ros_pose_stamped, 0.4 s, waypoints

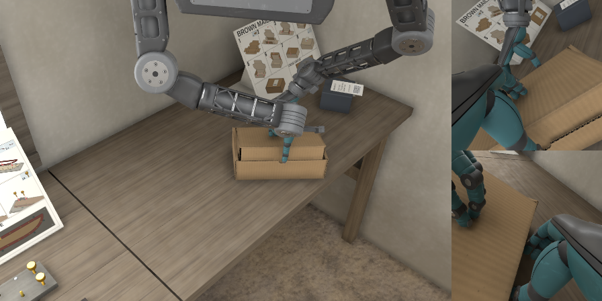R 227 -74 55, -31 -7 -95, -14 99 -3, 52, tips 15 13 124, 21 80 125, 4 80 125, -12 81 122. L 85 -97 110, 9 3 -100, -97 -23 -9, 94, tips 15 7 124, 21 -102 125, 4 -104 125, -12 -100 122. Base. Camera -967 -103 966, 75 13 -65, 17 -98 1
right_pose: {position: {x: 0.2269, y: -0.0740, z: 0.0546}, orientation: {x: 0.068, y: -0.985, z: 0.025, w: 0.158}}
right_gripper: {position: 0.0521}
right_thumb: {thumb_x: 0.0146, thumb_y: 0.0133, thumb_z: 0.1241}
right_index: {index_x: 0.0209, index_y: 0.0803, index_z: 0.1250}
right_middle: {middle_x: 0.0042, middle_y: 0.0804, middle_z: 0.1251}
right_ring: {ring_x: -0.0125, ring_y: 0.0808, ring_z: 0.1216}
left_pose: {position: {x: 0.0846, y: -0.0969, z: 0.1103}, orientation: {x: -0.783, y: 0.620, z: -0.026, w: 0.040}}
left_gripper: {position: 0.0944}
left_thumb: {thumb_x: 0.0146, thumb_y: 0.0067, thumb_z: 0.1242}
left_index: {index_x: 0.0211, index_y: -0.1018, index_z: 0.1255}
left_middle: {middle_x: 0.0036, middle_y: -0.1036, middle_z: 0.1249}
left_ring: {ring_x: -0.0124, ring_y: -0.0995, ring_z: 0.1218}
base: {forward: 0.0000, left: 0.0000, turn_left: 0.000}

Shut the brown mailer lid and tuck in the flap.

right_pose: {position: {x: 0.2266, y: -0.0741, z: 0.0546}, orientation: {x: 0.069, y: -0.985, z: 0.025, w: 0.158}}
right_gripper: {position: 0.0523}
right_thumb: {thumb_x: 0.0151, thumb_y: 0.0130, thumb_z: 0.1245}
right_index: {index_x: 0.0219, index_y: 0.0803, index_z: 0.1258}
right_middle: {middle_x: 0.0038, middle_y: 0.0803, middle_z: 0.1252}
right_ring: {ring_x: -0.0125, ring_y: 0.0807, ring_z: 0.1219}
left_pose: {position: {x: 0.0802, y: -0.0970, z: 0.1142}, orientation: {x: -0.778, y: 0.622, z: 0.058, w: -0.064}}
left_gripper: {position: 0.0959}
left_thumb: {thumb_x: 0.0147, thumb_y: 0.0081, thumb_z: 0.1241}
left_index: {index_x: 0.0210, index_y: -0.1050, index_z: 0.1244}
left_middle: {middle_x: 0.0041, middle_y: -0.1054, middle_z: 0.1251}
left_ring: {ring_x: -0.0123, ring_y: -0.1016, ring_z: 0.1215}
base: {forward: -0.0001, left: 0.0000, turn_left: 0.000}
